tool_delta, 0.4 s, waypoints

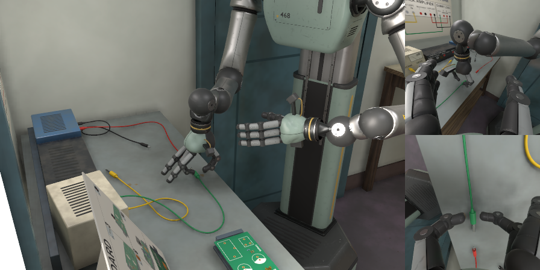R -11 668 1057, -4 100 -2, -91 -5 -41, 24, tips 0 -22 129, 23 102 129, 0 20 131, -23 103 129. L 147 484 1015, -84 17 52, 53 0 85, 126, tips 0 76 145, 23 -74 147, 0 -74 147, -23 -74 147. Base. Camera 691, 0 45 89, 100 0 0

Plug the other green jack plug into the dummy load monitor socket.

R488500513500500501501t500500500i500500500m500499500r500500500 L500500500500500500500 B500500500
